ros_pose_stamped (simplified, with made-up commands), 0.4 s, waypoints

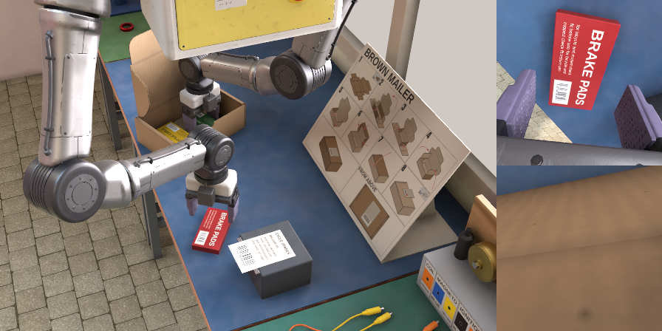R 384 -27 877, 0 0 -100, 41 -91 0, 65. L 11 61 927, 0 0 -100, -58 -81 0, 76. Base. Camera -941 333 1916, 71 -26 -66, -35 -94 0
right_pose: {position: {x: 0.3838, y: -0.0273, z: 0.8771}, orientation: {x: -0.977, y: -0.212, z: 0.002, w: 0.000}}
right_gripper: {position: 0.0654}
left_pose: {position: {x: 0.0109, y: 0.0611, z: 0.9271}, orientation: {x: 0.952, y: -0.305, z: 0.002, w: 0.002}}
left_gripper: {position: 0.0759}
base: {forward: 0.0000, left: 0.0000, turn_left: 0.000}

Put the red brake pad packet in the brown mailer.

right_pose: {position: {x: 0.3838, y: -0.0273, z: 0.8931}, orientation: {x: -0.978, y: -0.207, z: 0.001, w: -0.001}}
left_pose: {position: {x: 0.0135, y: 0.0622, z: 0.8771}, orientation: {x: 0.952, y: -0.305, z: 0.002, w: 0.002}}
base: {forward: -0.0004, left: 0.0000, turn_left: 0.000}
